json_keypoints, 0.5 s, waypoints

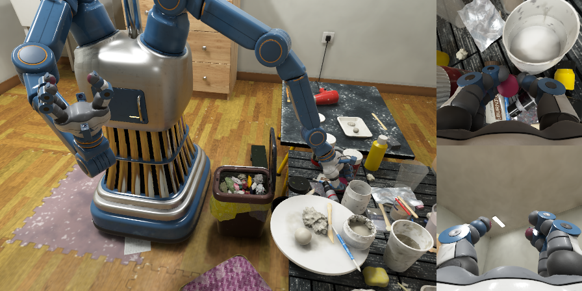R 528 121 537, 19 13 97, 58 -82 0, 52, tips 0 -38 116, 15 36 117, -15 37 117. L 143 781 67, 6 63 -78, 91 -35 -21, 17, tips 0 22 116, 15 -10 112, -15 -25 117. Camera 984 480 777, -80 -14 -59, -18 98 1
{"right": {"points": [506.1, 105.6, 420.1, 507.6, 151.1, 536.9, 549.2, 91.9, 537.0], "thumb": [0.0, -38.3, 115.8], "index": [14.8, 36.5, 117.1], "middle": [-15.1, 36.9, 117.0]}, "left": {"points": [136.3, 705.4, 159.6, 159.8, 774.6, 62.6, 126.1, 787.3, 70.5], "thumb": [0.0, 22.3, 115.9], "index": [15.3, -10.0, 112.1], "middle": [-15.2, -24.5, 117.3]}}

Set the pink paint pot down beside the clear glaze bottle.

{"right": {"points": [506.2, 105.5, 420.1, 507.6, 151.1, 536.9, 549.4, 91.7, 537.0], "thumb": [0.0, -38.7, 115.8], "index": [14.8, 37.0, 117.0], "middle": [-15.3, 36.5, 116.9]}, "left": {"points": [137.2, 706.8, 134.6, 153.4, 780.3, 40.5, 133.7, 787.5, 45.2], "thumb": [-1.0, 12.4, 111.6], "index": [15.4, -10.2, 112.1], "middle": [-10.3, -7.2, 108.5]}}
